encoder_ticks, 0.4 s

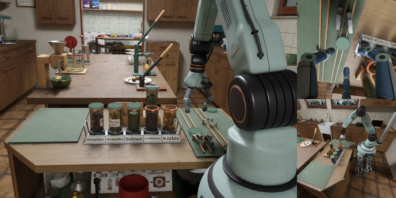R joints 110 31 112 13 40 -84, -179 -440 130, 1 -1 -100, 81 -59 1, 67, tips 0 -42 146, 36 21 146, -36 21 146. Torso joints 268. Base. Camera 407 341 465, -42 -86 -30, -90 43 3
3302,2406,3317,2195,2506,1090,67,0,-42,146,36,21,146,-36,21,146,268,0,0,2048

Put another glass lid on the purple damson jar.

3312,2468,3331,2206,2430,1054,67,0,-42,146,36,21,146,-35,21,146,268,0,0,2048
